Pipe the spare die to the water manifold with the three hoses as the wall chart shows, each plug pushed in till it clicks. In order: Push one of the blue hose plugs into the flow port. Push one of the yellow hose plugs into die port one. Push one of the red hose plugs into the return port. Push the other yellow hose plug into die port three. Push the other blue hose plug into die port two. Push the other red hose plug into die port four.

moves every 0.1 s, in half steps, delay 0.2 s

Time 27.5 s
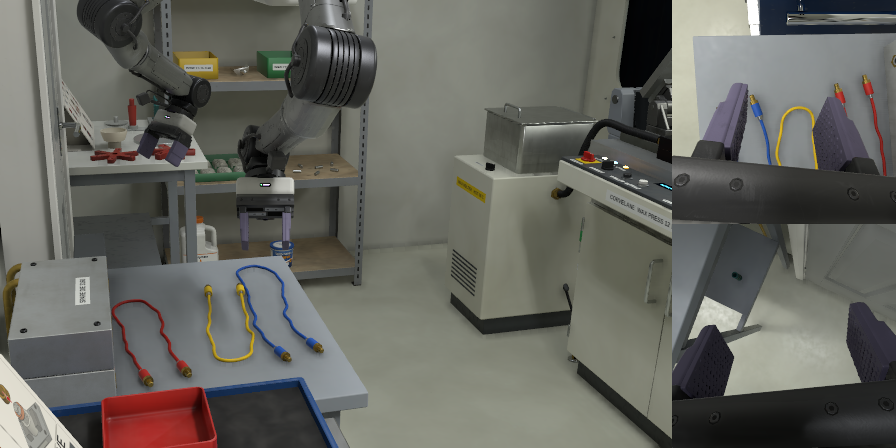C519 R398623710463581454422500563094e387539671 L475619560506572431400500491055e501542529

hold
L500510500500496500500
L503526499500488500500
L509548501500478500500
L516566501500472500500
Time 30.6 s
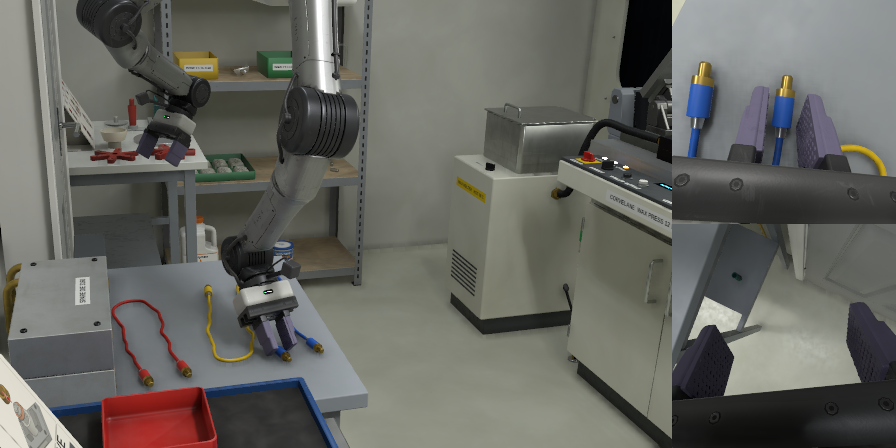C519 R398623710463581454422500563094e387539671 L483666560538571441416500445023e496566553

hold
hold
hold
L500488500
L499470502500502500500e500484477
L494444501500512500500
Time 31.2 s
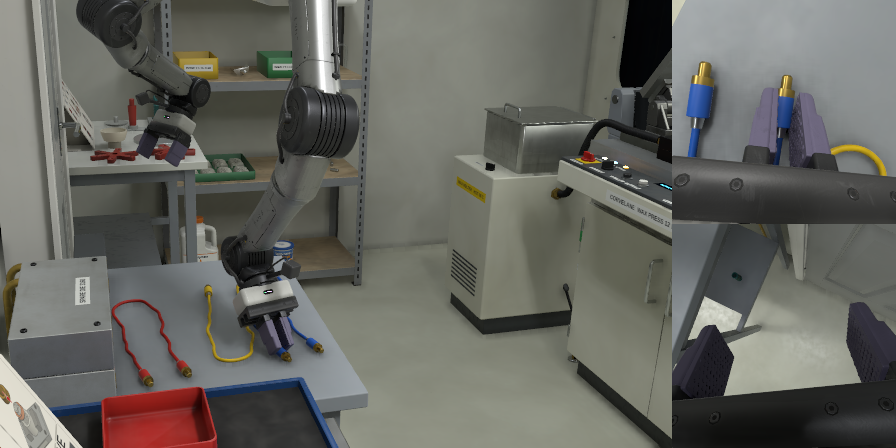C519 R398623711463581454422500563094e387539671 L483665560538571441416500445013e497565552

L488422504500524500500
L482412514500532500500
L473408523498536499500
L464410532498536499500
L457416539498538499500
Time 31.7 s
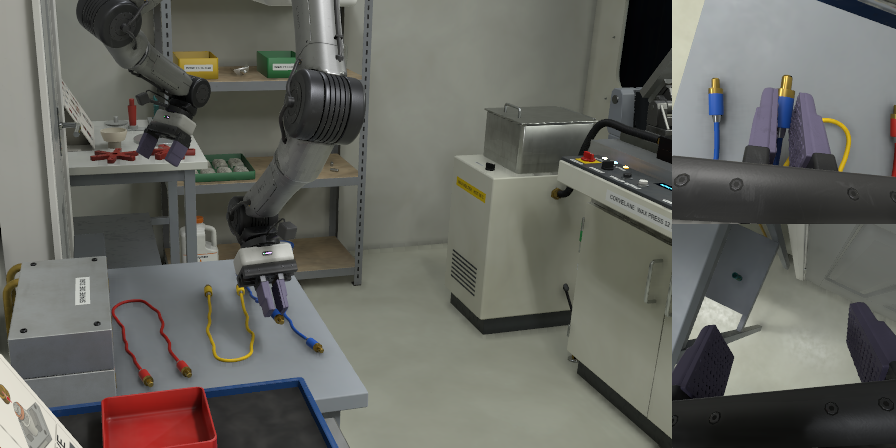C519 R398623710463581454422500563094e387539671 L478644563524572434406500466013e498556541

L449426548498538499500
L443434557500538500500
L437442562500538500500
L434452565500538500500
L434464565500536500500e504538543
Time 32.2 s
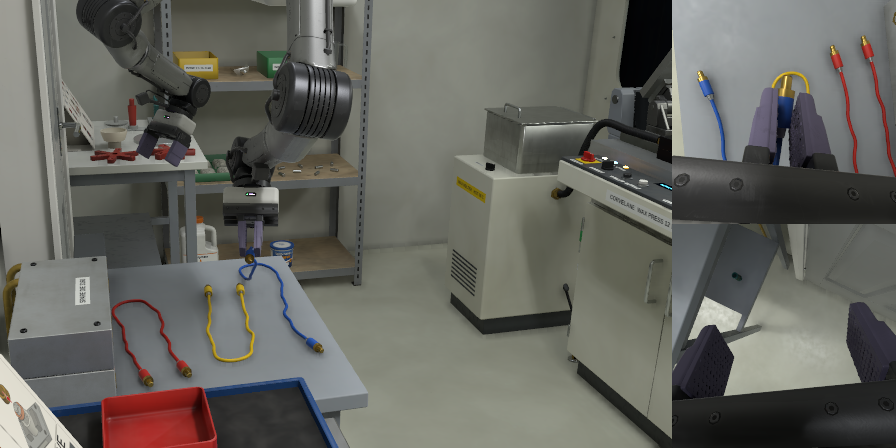C519 R398623710463581454422500563094e387539671 L464624577499572430400500501014e492556540

L436472561500534500500e539546558
L441478564498534499500e520542558
L428482570499536502500e476536549
L423492574499538502500
L423500574499538502500
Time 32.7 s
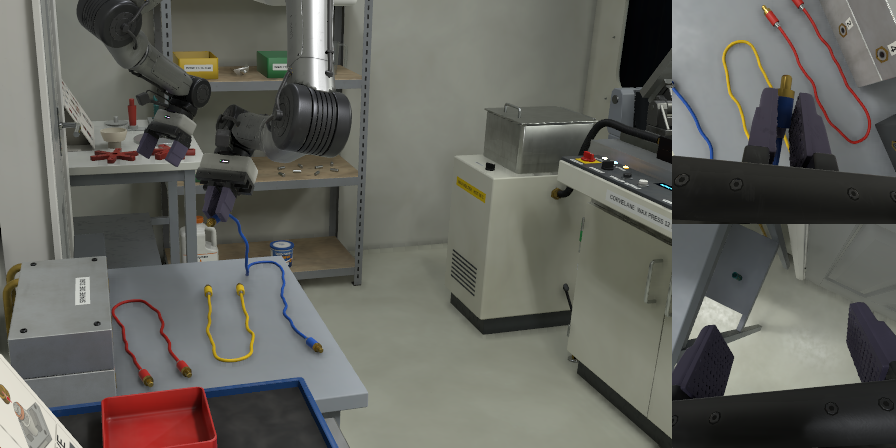C519 R398623710463581455422500563094e387539671 L446616595477571434406500534014e491567553

L424508575502538501500
L424516575503538499500
L427524572500538500500
L428532570500538500500
L430540567502538501500
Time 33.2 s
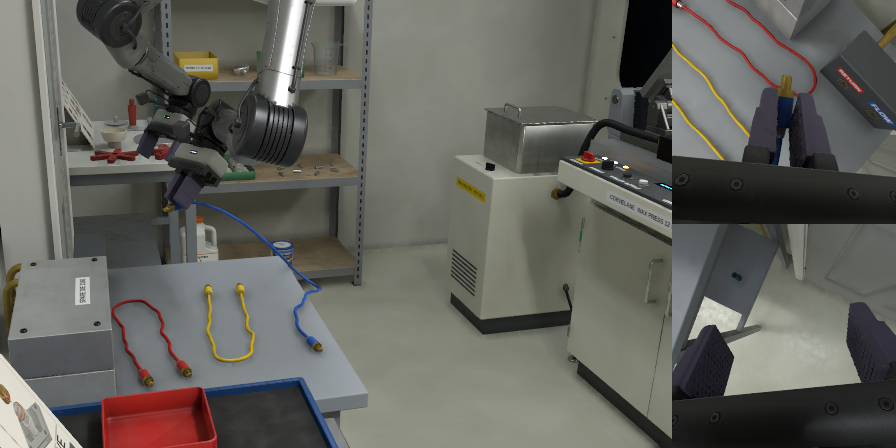C519 R398623710463581455422500563094e387539671 L425620616454571446424500565014e474572565

L433550562503538499500
L437560555501538498500
L442568551501538498500
L449578544503536499500e459498531
L458584533503534499500
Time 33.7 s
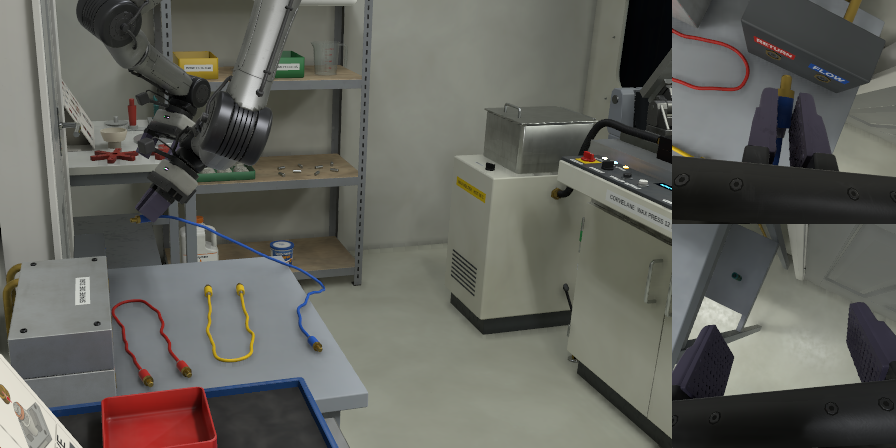C519 R398623710463581455422500563094e387539671 L406634632438571466452501588014e460573575

L468580520501526498500
L481570512501514498500
L488556504502506501500
L494542501
L498524499501500498500
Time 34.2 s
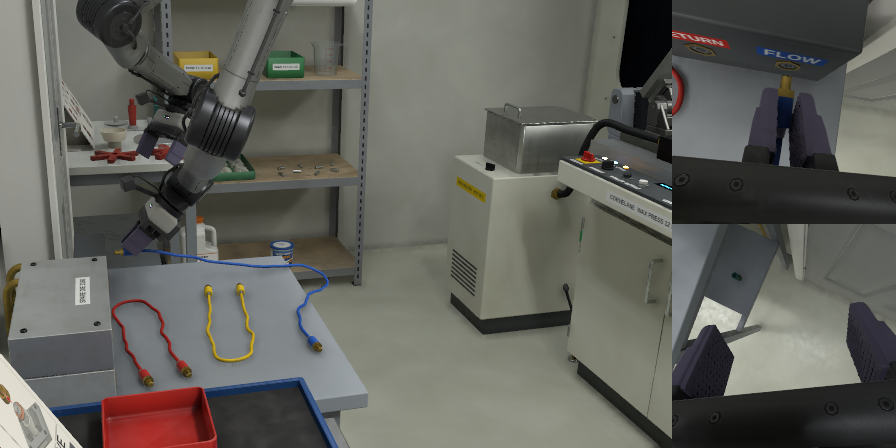C519 R398623710463581455422500563094e387539671 L398654638433571479470500596014e455575585

L498508499
hold
L500500500
hold
L496500500
L488498497
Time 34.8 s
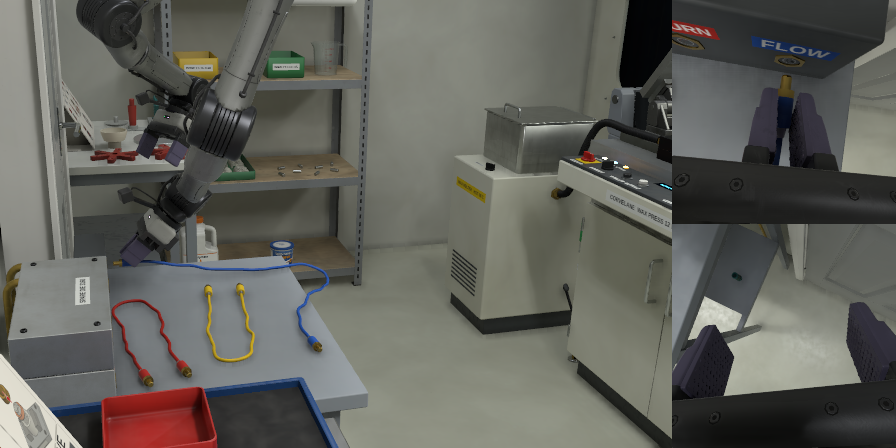C519 R398623710463581454422500563094e387539671 L398657638433571479470500596014e455575587

L482498496
L481498493500502500500
L478498493
L475498491499500502500
L469494490499500506500
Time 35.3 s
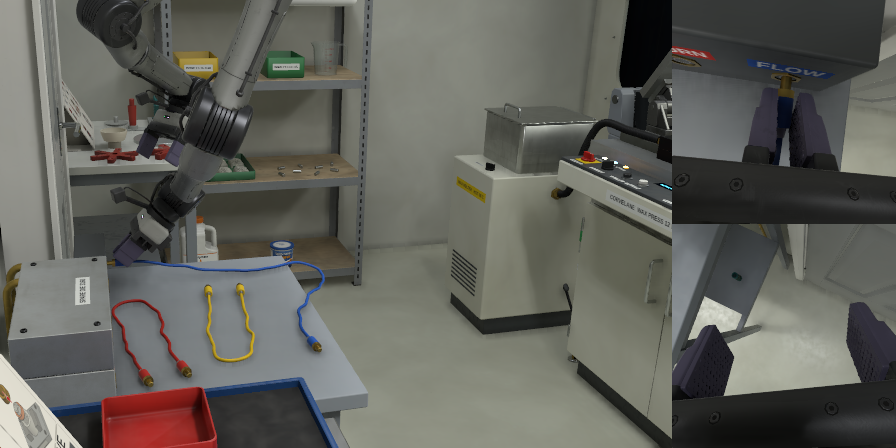C519 R399623710463581454422500563094e387539671 L394657636433572480471500596014e453574587

L462492488499500506500
L461492487
L464492489
L475494494
L484496495
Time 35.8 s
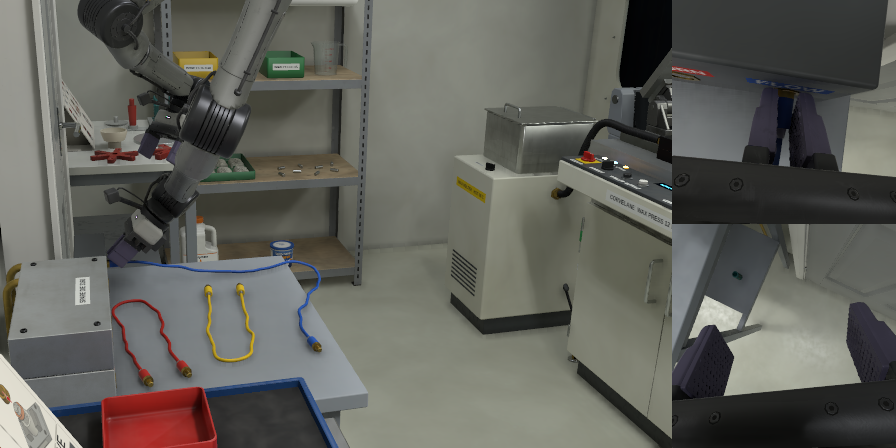C519 R399623711463581455422500563094e387539671 L391657636433572480471500596014e451574587

L494498499499500502500
L503500502500500500500
L508500503500500500500
hold
hold
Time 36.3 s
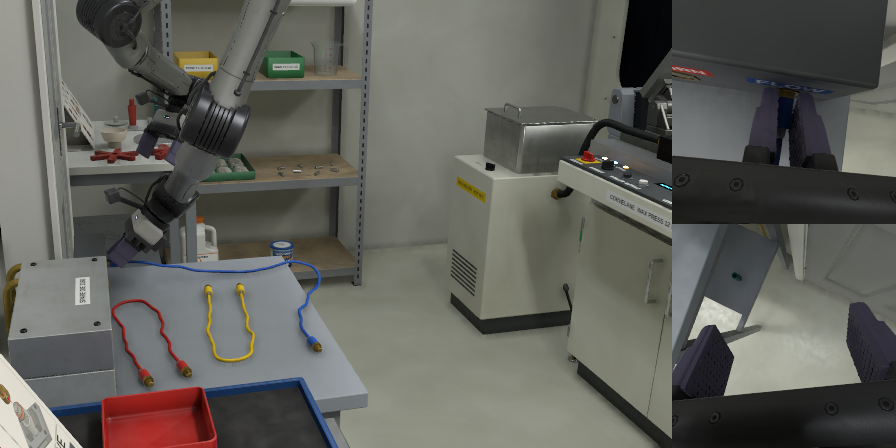C519 R398623710463581454422500563094e387539671 L392657636433571480471500596013e452574588

L508500503501500498516
hold
hold
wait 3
L500498500500500500503
L506488501
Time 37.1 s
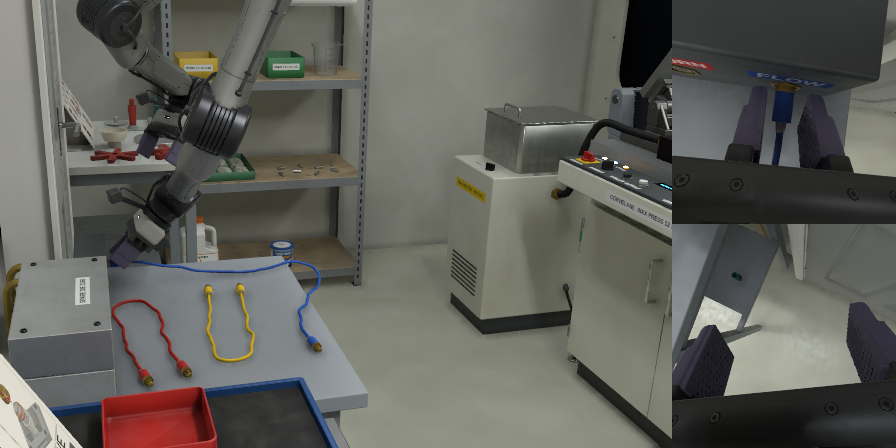C519 R398623710463581454422500563094e387539671 L393657636433572480471500596029e452574587

L513478501500502500505
L523472498500510500500e501490461
L529470495500522500505
L530472493500530500500
L532480494500534500504
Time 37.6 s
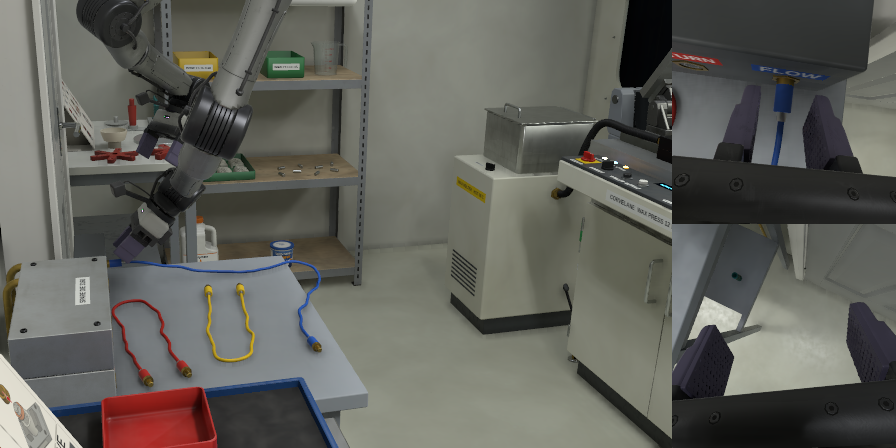C519 R398623711463581454422500563094e387539671 L396652636432572484476500597042e453572579

L531484496500536500500
L530486493500538500504
L531488491500538500500
L533490492500536500503
L533492492502536501500
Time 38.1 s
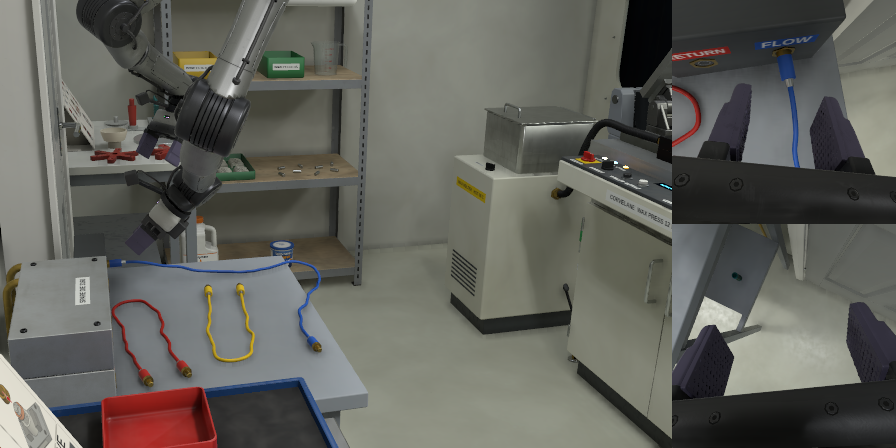C519 R398623710463581454422500563094e387539671 L405647634431572507510500599050e454566565

L534494491502538501500
L535494489500538500500
L534494491500536500500
L534496491500536500500e493474470
L535498489500536500500e492474471
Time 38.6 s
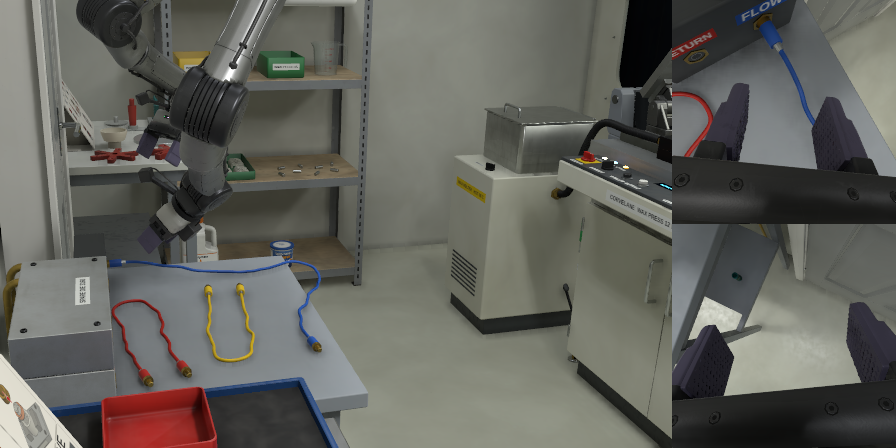C519 R398623710463581454422500563094e387539671 L415645632437571531544500590053e455560554

L535498486500536500500
L536500487500538500500
L536502487500538500500
L535502489500536500500
L536504487500536500500
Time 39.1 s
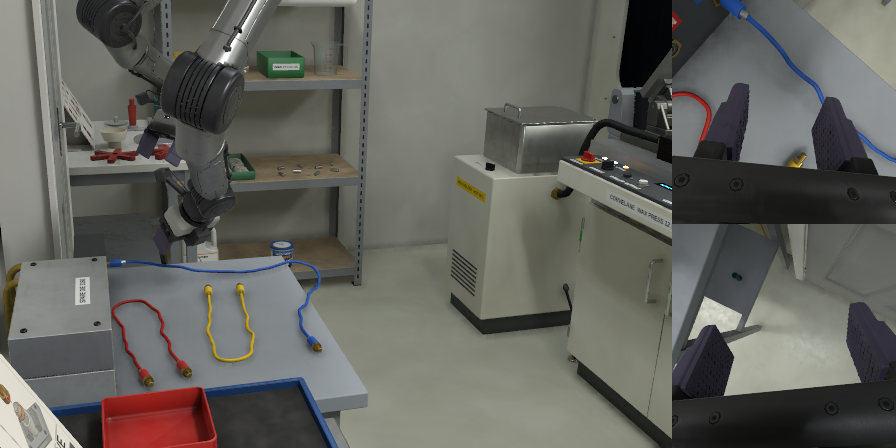C519 R398623710463581454422500563094e387539671 L425644629452571551573500569053e454553547

L537506486501538498500
L536508487501538498500
L536510487500536500500
L536514487500530500500
L533518485500524500500
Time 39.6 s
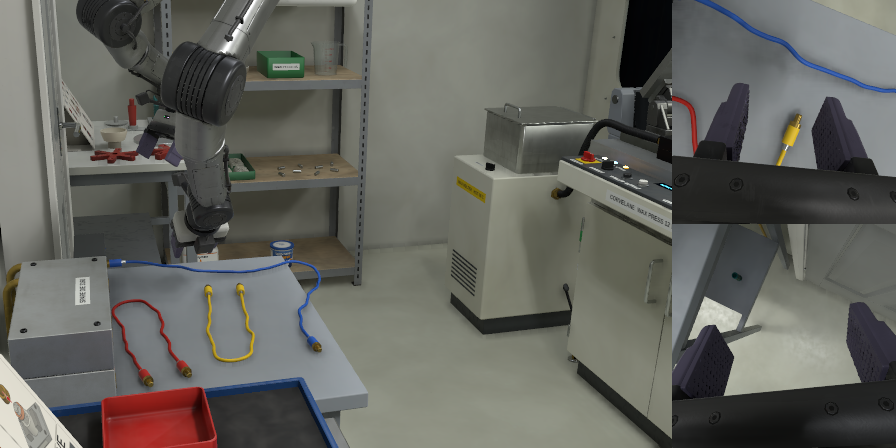C519 R398623710463581454422500563094e387539671 L435646625473571565592500539053e456551542

L524522489500514500500
L514522492
L507514497
hold
hold
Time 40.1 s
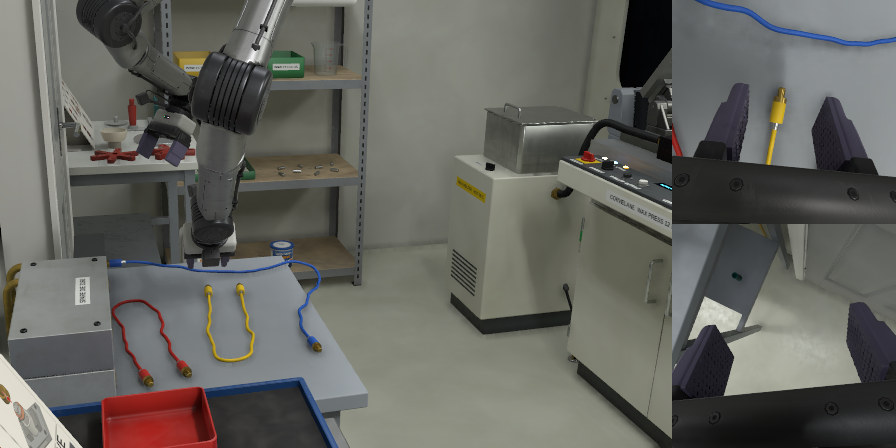C519 R398623710463581454422500563094e387539671 L442651622483571568597500525053e468555542

hold
L501508503500502500473
L498520503500504500500
L498536503500506500500
L499548502500508500500
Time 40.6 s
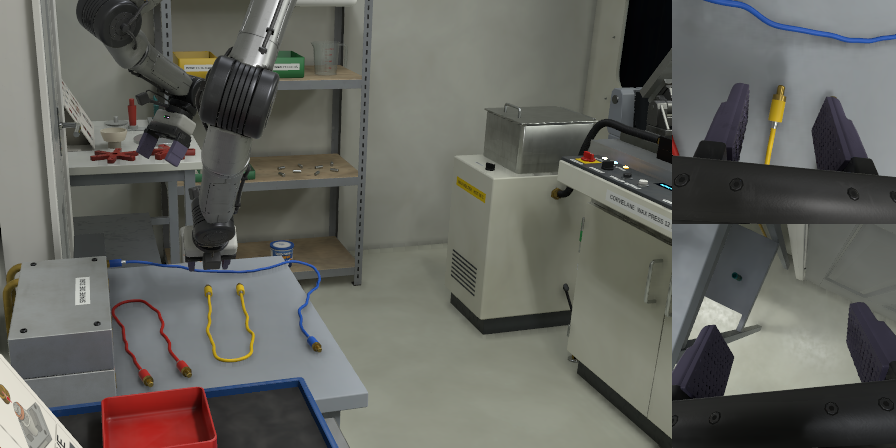C519 R398623710463581454422500563094e387539671 L441652622483571568597500524053e470557544

L502548501500506500500
L500540500
L498530499500500500500
L500522500
L500512500
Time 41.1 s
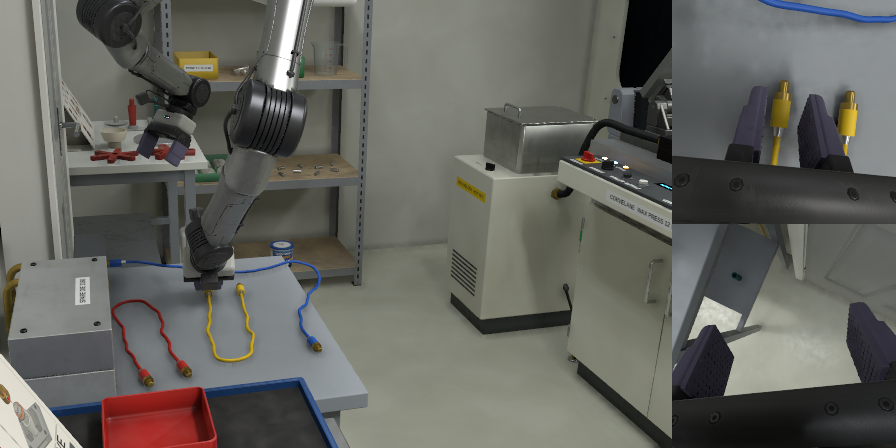C519 R398623710463581455422500563094e387539671 L441664623487571569598500519026e479566553

hold
hold
L498500499500500500474
L500500500
hold
hold
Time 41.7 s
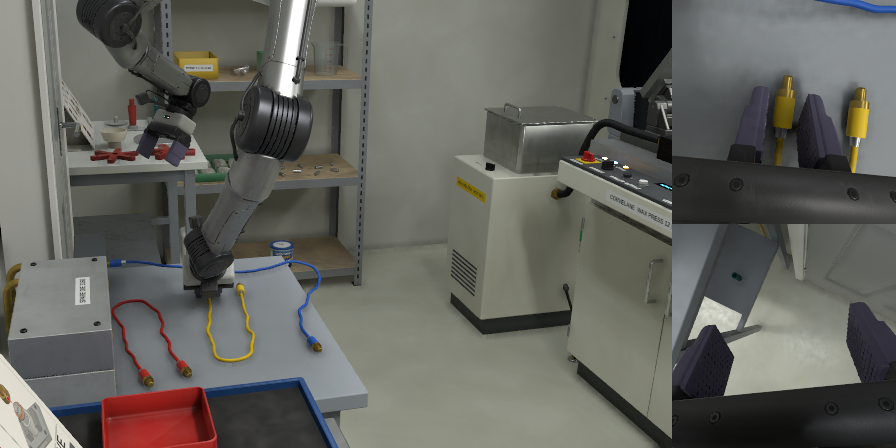C519 R398623710463581454422500563094e387539671 L441666623487571569598500519026e479567554

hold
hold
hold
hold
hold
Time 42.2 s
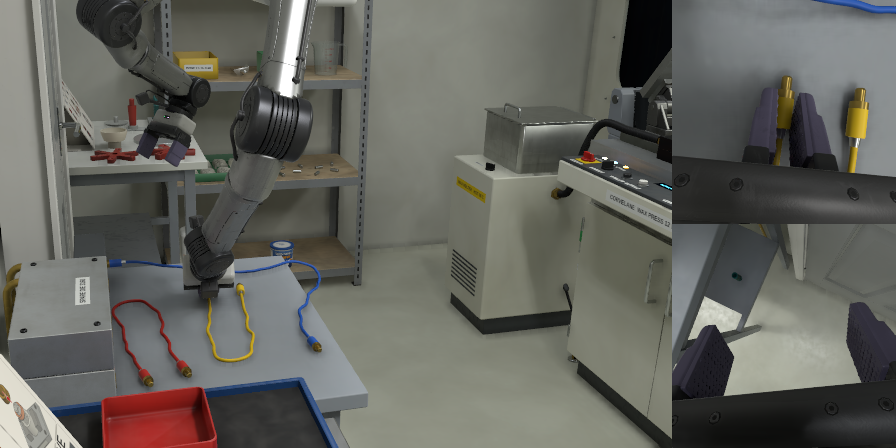C519 R398623710463581454422500563094e387539671 L441666623487571569598500519013e479567554

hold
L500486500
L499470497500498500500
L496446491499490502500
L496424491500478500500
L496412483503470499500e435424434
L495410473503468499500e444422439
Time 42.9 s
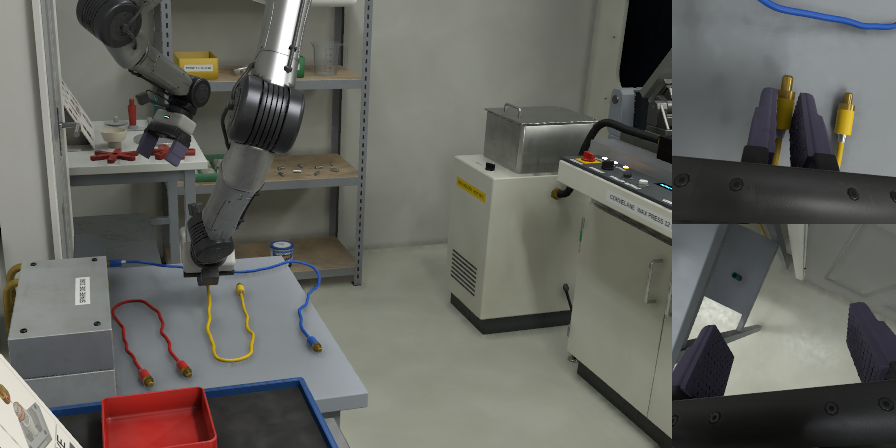C519 R399623710463581454422500563094e387539671 L441655622480572567596500528015e473558544

L499412460500466500500e478426444
L500416448498464499500e513432445
L496420439500462500500e542436444
L495426429502462501500
L496436420500464500500
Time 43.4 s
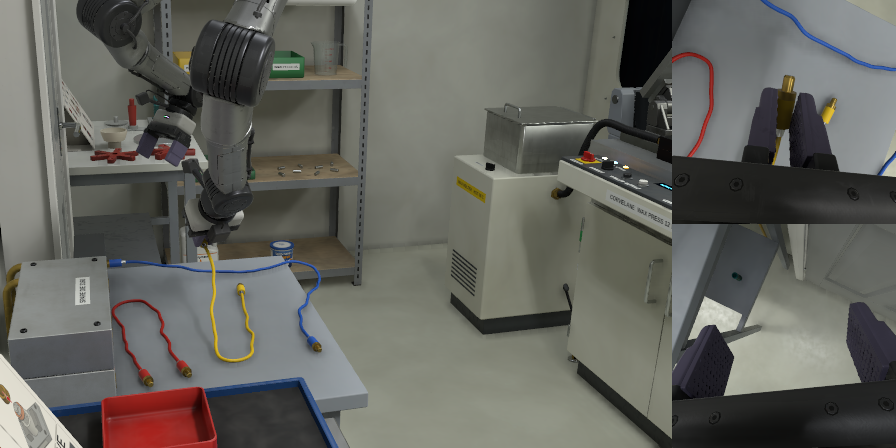C519 R398623710463581454422500563094e387539671 L440631609459571557581500558014e470538528

L494448411500464500500
L494460404502462501500
L495470398500462500500
L495482395499462502500
L493492394499464502500
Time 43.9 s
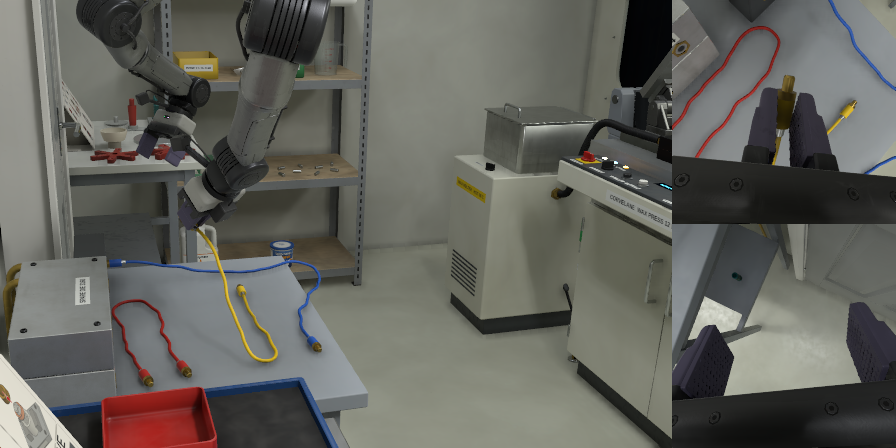C519 R398623710463581454422500563094e387539671 L439617584442571539556499583014e490522518

L496504394500464500500e530472493
L493514394500462500500
L491526398500462500500
L495540402500462500500
L494552409498462499500
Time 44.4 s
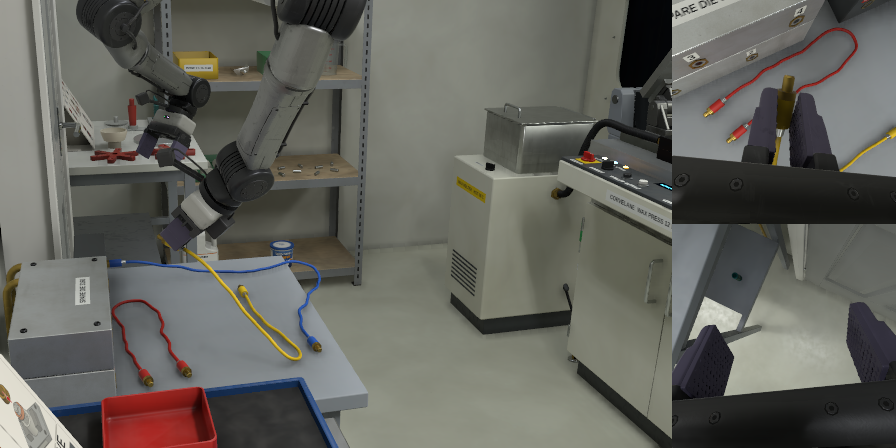C519 R398623710463581454422500563094e387539671 L437619555432571517523499597014e498517517

L492560415498462499500
L489570423500462500500
L489580434500462500500
L488586448498464499500
L489588460498466499500e458572537
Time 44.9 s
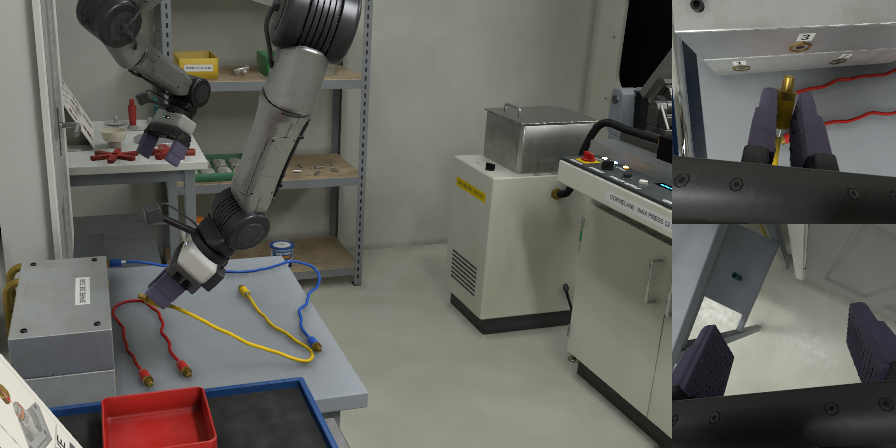C519 R398623710463581454422500563094e387539671 L435637532430571492488499599014e494528521

L491580473498476499500
L491568485
L495554492499496497500
L497538498
L497522501500500500500
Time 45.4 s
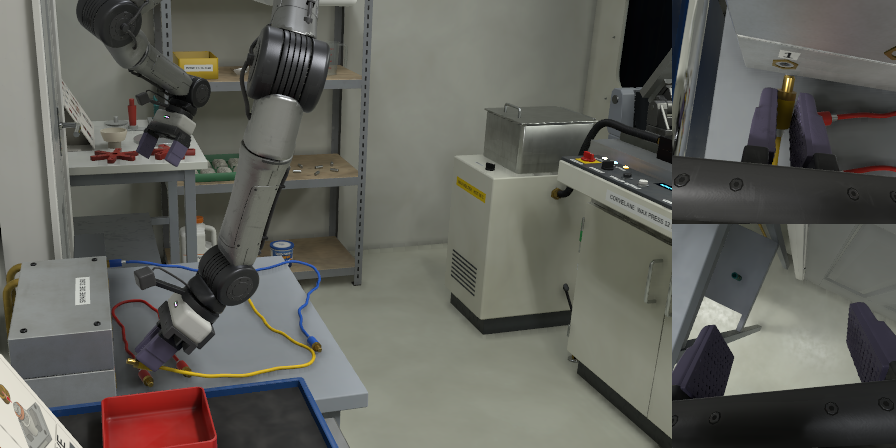C519 R398623710463581455422500563094e387539671 L432657525433571479470500596014e485545531

hold
hold
hold
hold
hold
hold
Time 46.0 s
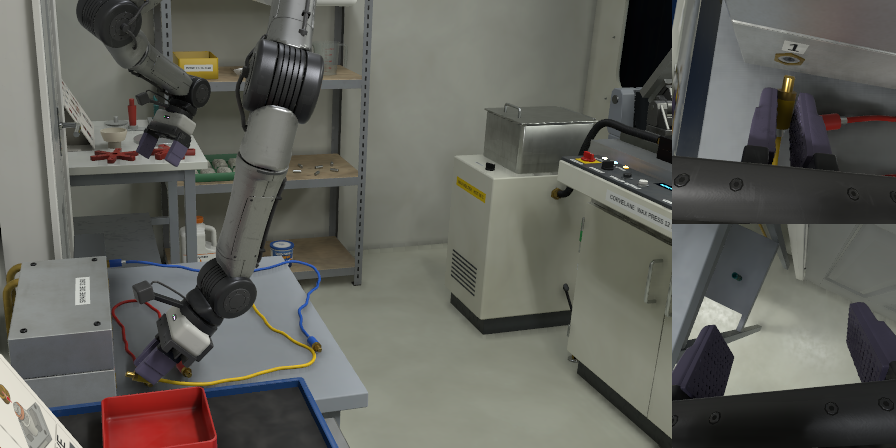C519 R398623710463581454422500563094e387539671 L432659525433571479470500596014e484548533

hold
L498500499502500497500
L497500498503498492500
L493502496504498486500
L490504496506498480500
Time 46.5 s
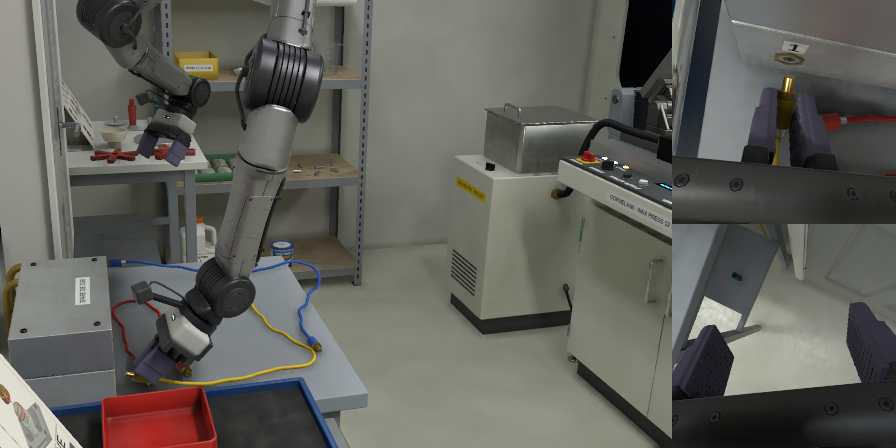C519 R398623710463581454422500563094e387539671 L431660525436574480470500595014e484547532

L491502499507498478500
L491500499507498481500
L490502496506498487500
L486502496501498494500
L486500496
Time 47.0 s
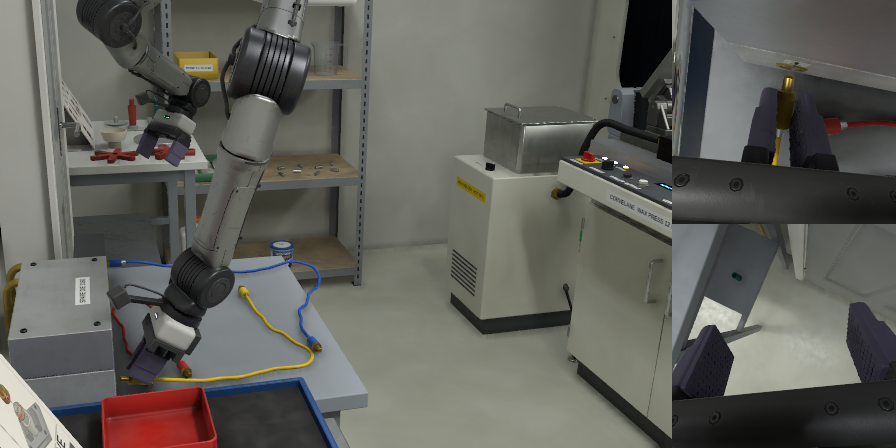C519 R398623710463581454422500563094e387539671 L429660524448584483468499595014e478544530

L484498495
L483496494499500502500
L478496493
hold
L483494494
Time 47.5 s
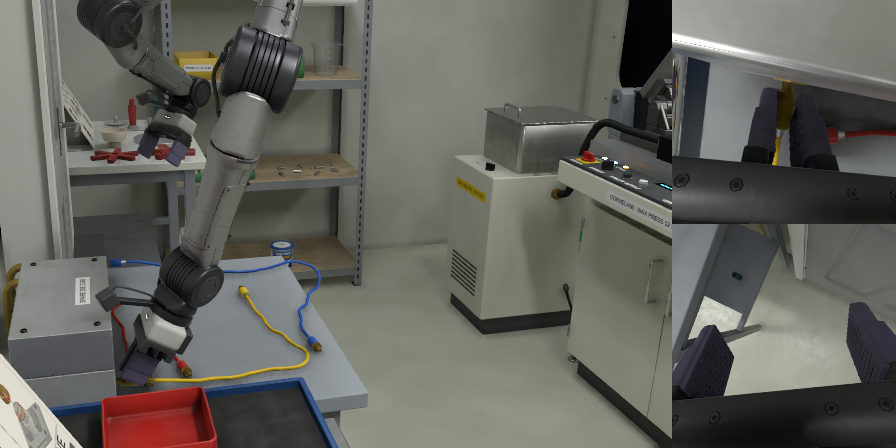C519 R399623711463581454422500563094e387539671 L427660524450585483468500595014e476543530

L483494494
hold
L483494494499500506500
hold
L490496496
L497498498497500505510
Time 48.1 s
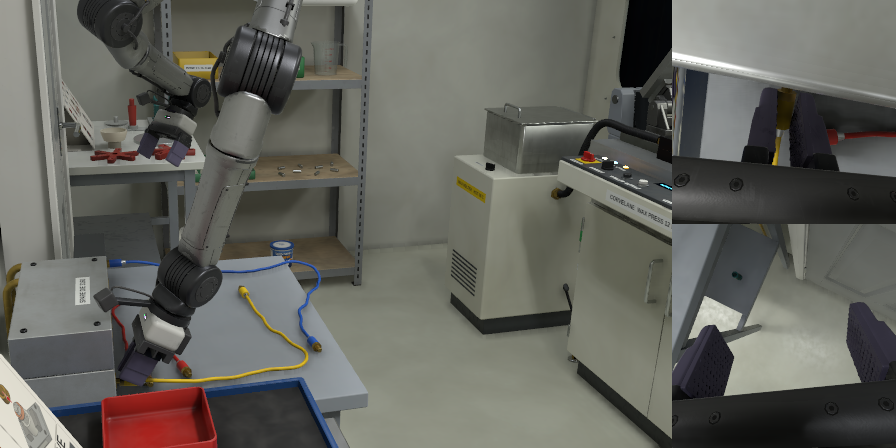C519 R399623711463581455422500563094e387539671 L427660524450585483468500595014e476544530

L498498499498500503508
hold
hold
hold
hold
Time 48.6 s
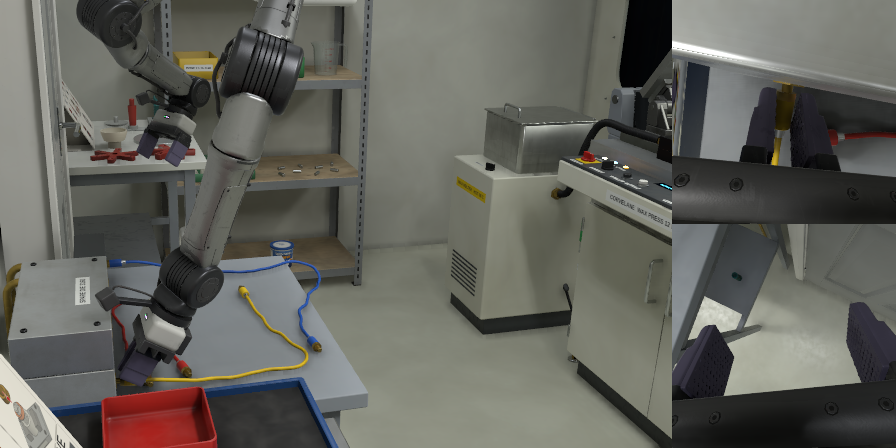C519 R398623710463581454422500563094e387539671 L426660524449584482468500595022e477544531

hold
L502500501500500504500
L502500501498502511500
L504500500495504516500
L504498500493504519500
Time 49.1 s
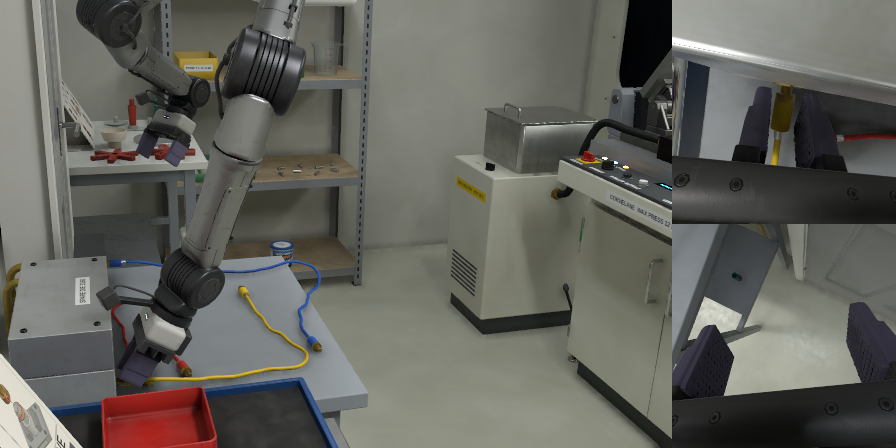C519 R398623710463581454422500563094e387539671 L427660524445582482468500595022e479545531

L504498500494502517500
L503498502497502512500
L501498503499502506500
hold
hold
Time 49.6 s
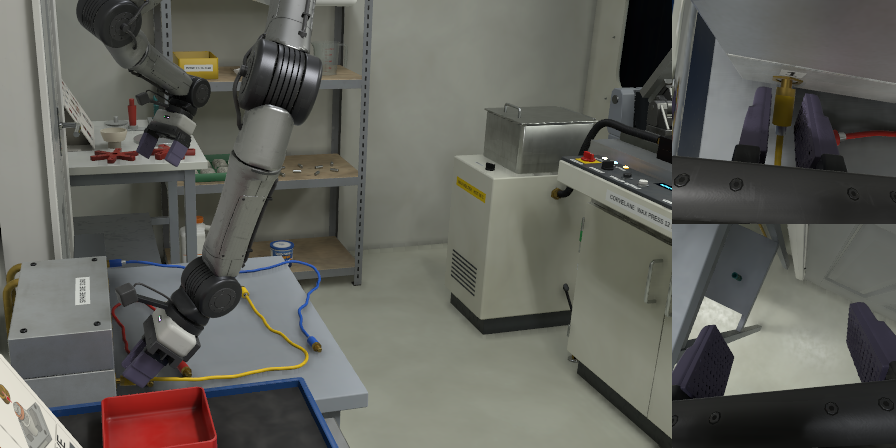C519 R398623710463581454422500563094e387539671 L428660524435573480471500596022e483548533

L500500500500500500478
hold
hold
hold
hold
hold
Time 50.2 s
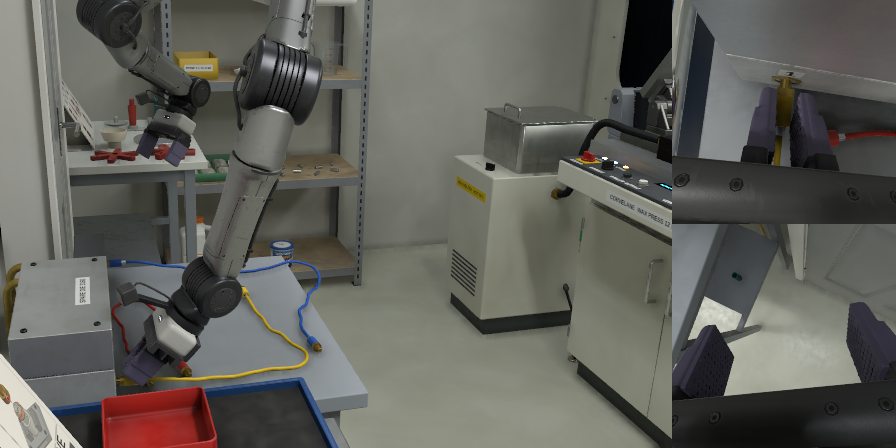C519 R398623710463581454422500563094e387539671 L428660524435573480471500596014e483548533

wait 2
L489496495
L478494493
L469490490
L459488486e479498499
L459488486e480500502
L462488488
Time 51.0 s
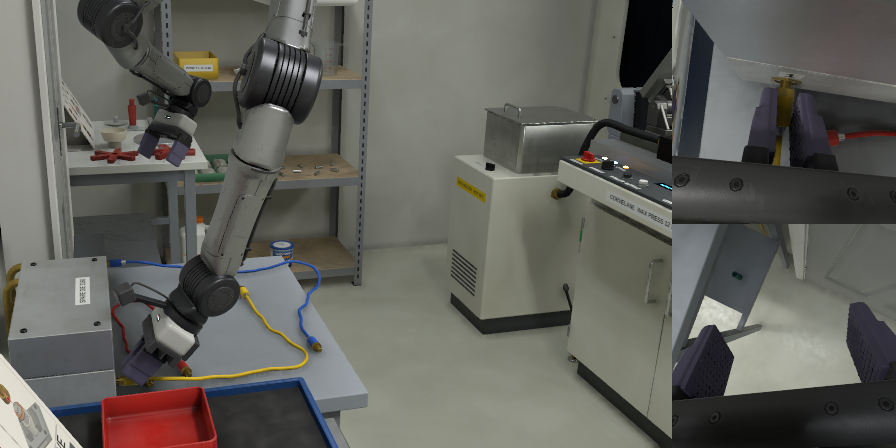C519 R399623711463581454422500563094e387539671 L427659524437575481471500596014e482547532

L472492492497498508500
L483496497499498506500
L497502501499500502500
L505504503500500500500
L507504504
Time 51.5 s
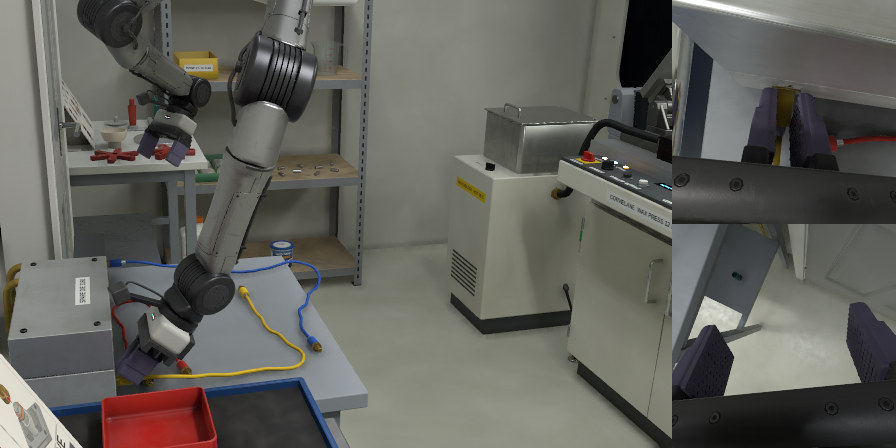C519 R399623710463581454422500563094e387539671 L426659523437575481471500596014e481547532

hold
hold
L507504504501500498515
hold
hold
hold
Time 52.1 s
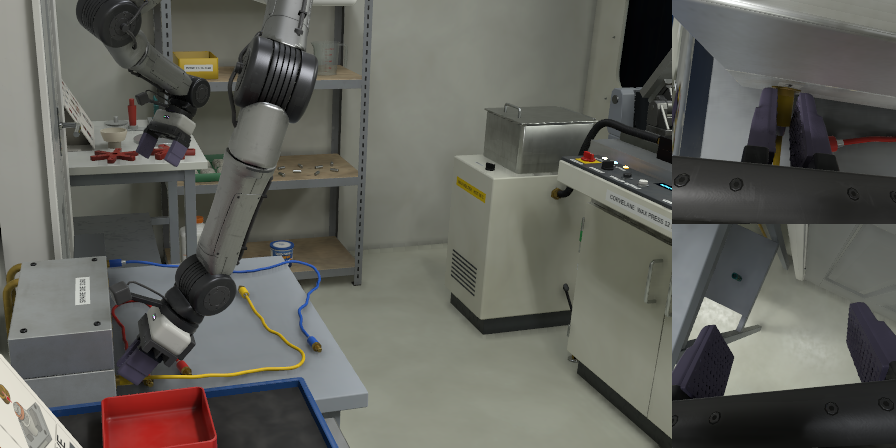C519 R398623710463581454422500563094e387539671 L426659523436575480471500596015e482547533

hold
hold
L502494501500500500505
L505480503
L508470503500494500505
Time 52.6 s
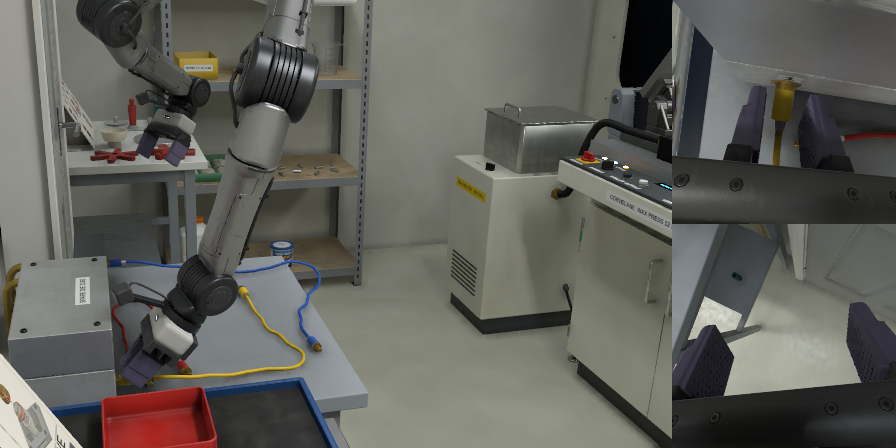C519 R398623710463581454422500563094e387539671 L427659524437575481471500596034e482547532

L508468505500484500500
L506472506499474502500
L507480504499466502500
L508486503499462502505
L505486503499462502500
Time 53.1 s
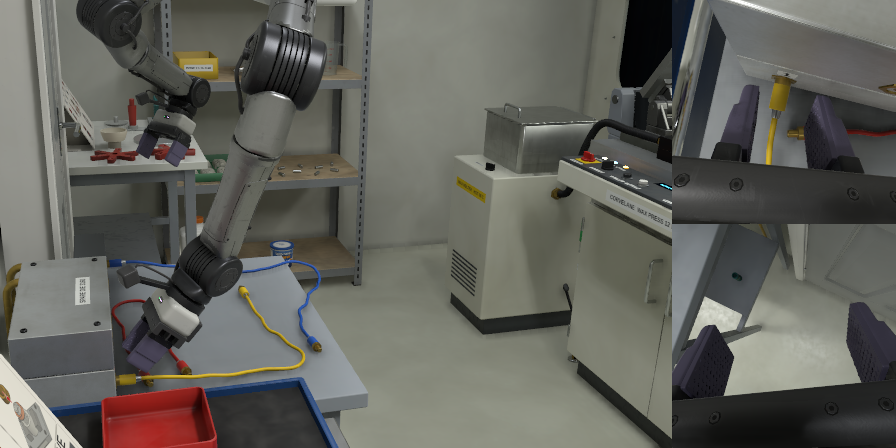C519 R398623710463581454422500563094e387539671 L429652525440575471457500590039e485541528

L504486505499462502500
L504486505499462502500e489502503
L505488508499462502505
L502488508499462502500
L504490509497462501500
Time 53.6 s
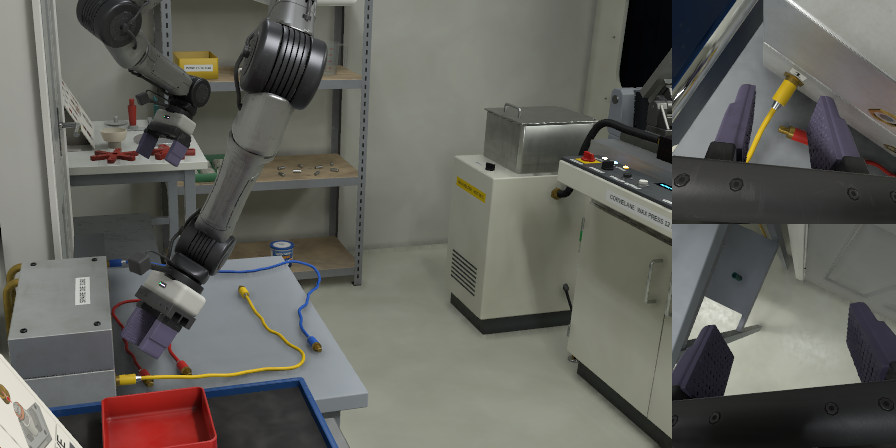C519 R398623710463581454422500563094e387539671 L431648526453573451427500569049e483541528

L504490509497462501500
L503492511497462501504
L503492511497462501500
L503494511497460501500
L501496513499460502500
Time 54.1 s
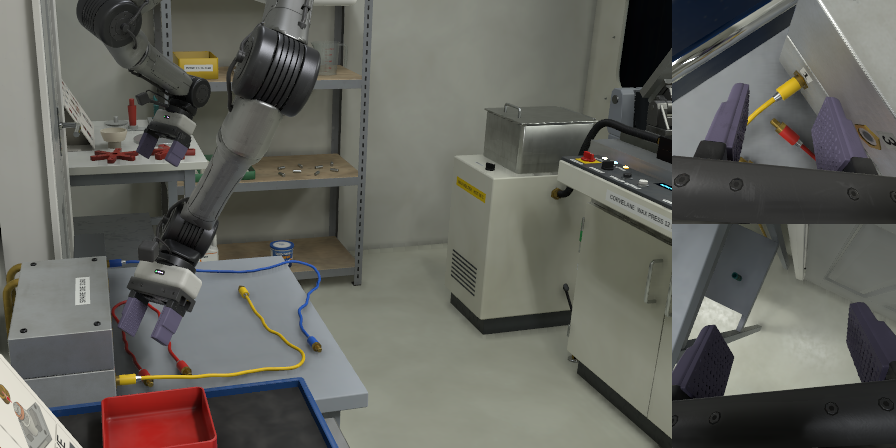C519 R398623710463581454422500563094e387539671 L432645529474572436407500538053e481545531

L500498514497462501500
L500500514498462499500
L500504514498462499500
L500506514497462501500
L502510515497464501500e476520523
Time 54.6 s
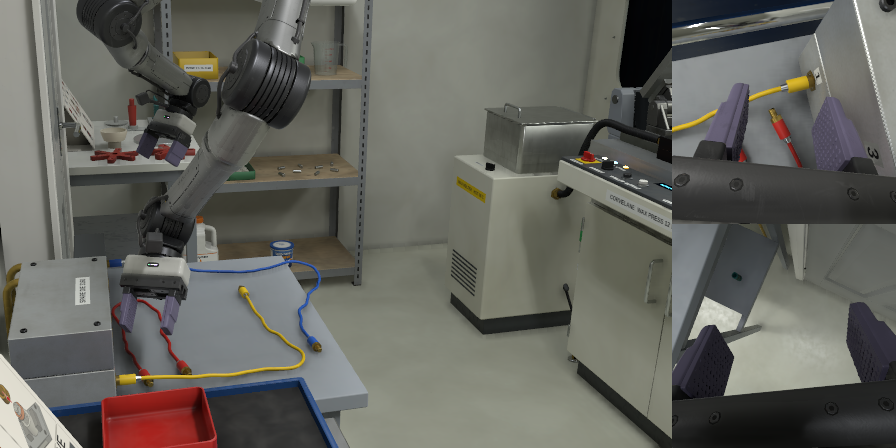C519 R398623710463581454422500563094e387539671 L432644533499571429400500501053e477551536

L500514514498468499500
L497520512498478499500
L498528511500490500500
L500524507
L499510502500500500500
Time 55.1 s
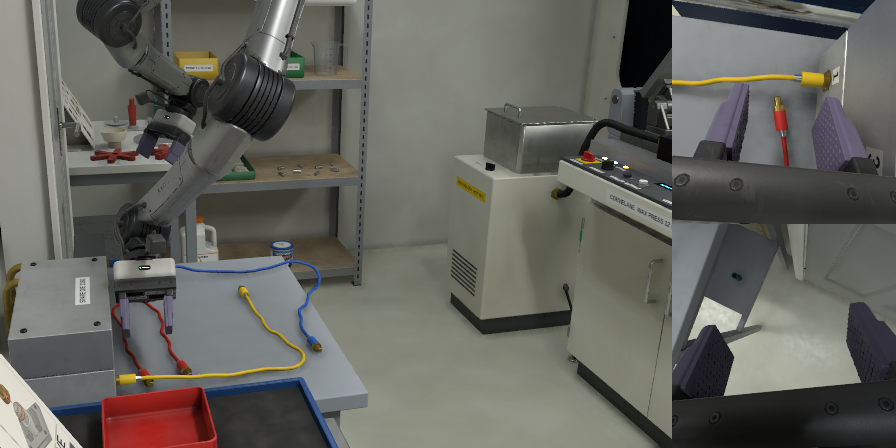C519 R398623710463581454422500563094e387539671 L432649536519569431404500473053e471557543

hold
hold
hold
L500512500500500500488
L500526500
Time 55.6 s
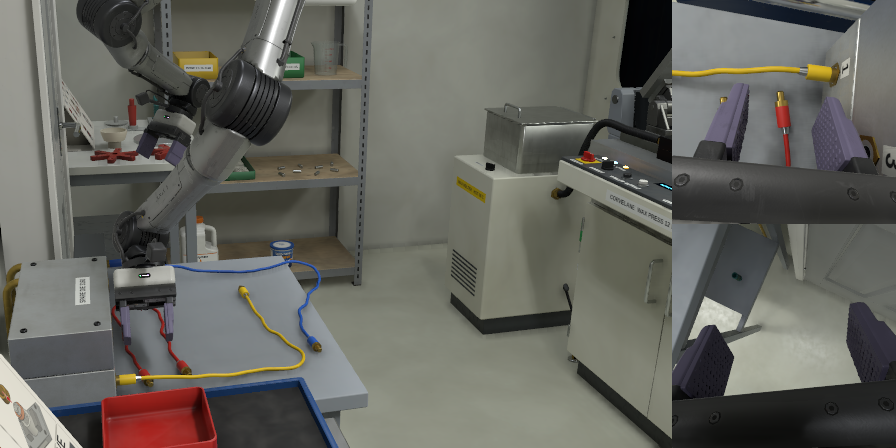C519 R398623710463581454422500563094e387539671 L432651537519570431404500473053e471557544

L499540502500502500500
L498546499
L499542502500502500500
L499534502
L500528500
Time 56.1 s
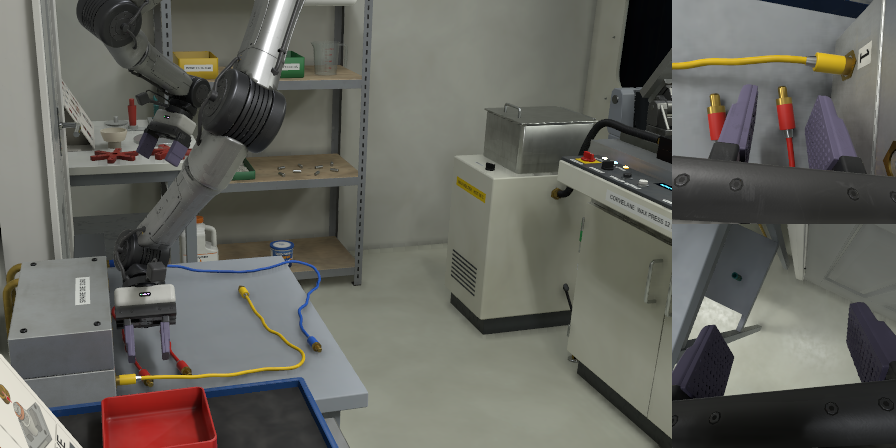C519 R398623710463581455422500563094e387539671 L431661537519569430403500474041e468563552

L500522500
L500512500
hold
hold
L500500500500500500460
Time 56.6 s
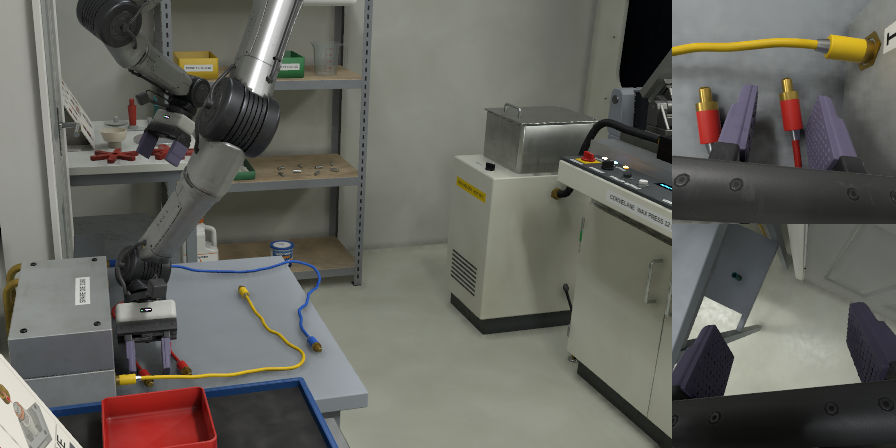C519 R398623710463581454422500563094e387539671 L431666537519569430403500474041e466566556

hold
hold
hold
hold
hold
hold
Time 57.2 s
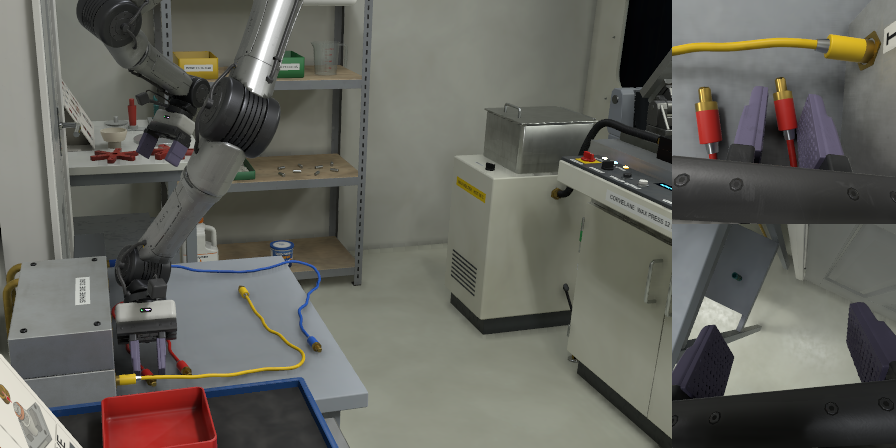C519 R398623710463581454422500563094e387539671 L431666537519569430403500474019e466566556

hold
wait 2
L502490508
L503480521
L502466542500504500500
L501458562500510500500
